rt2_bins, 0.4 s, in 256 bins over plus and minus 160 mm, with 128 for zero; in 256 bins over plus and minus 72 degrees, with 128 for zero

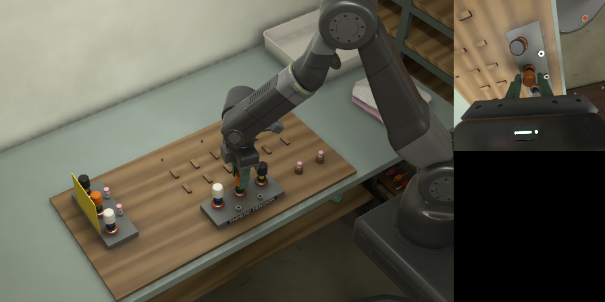R 410 279 874, 0 0 -100, -98 20 0, 34. Base. Camera -524 936 2091, 59 -39 -70, -55 -83 0

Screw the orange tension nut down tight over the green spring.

0 128 128 128 128 128 213 177 128 128 128
